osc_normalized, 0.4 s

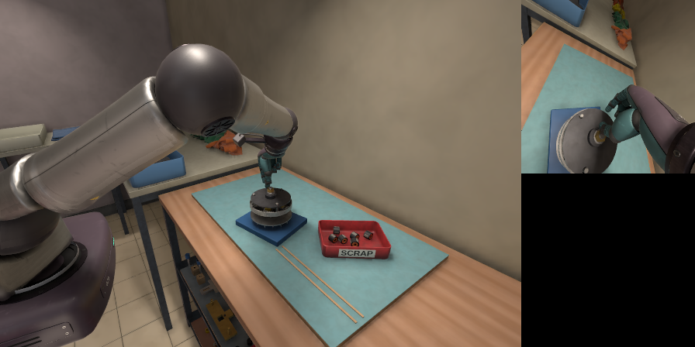R 571 215 145, 0 0 -100, 19 98 0, 12, tips 16 30 123, 15 70 126, 6 43 74, -10 40 66, -21 39 59. Base. Camera 273 -458 502, 35 84 -41, 92 -40 -3

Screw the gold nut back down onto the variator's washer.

[0.097, -0.054, -0.005, 0.003, -0.009, -0.453, 0.64, -0.005, -0.020, 0.002, 0.000, 0.000, 0.000, 0.000, 0.000, 0.000, 0.000, 0.000, 0.000, 0.000, 0.000, 0.000, 0.000, 0.000, 0.000]
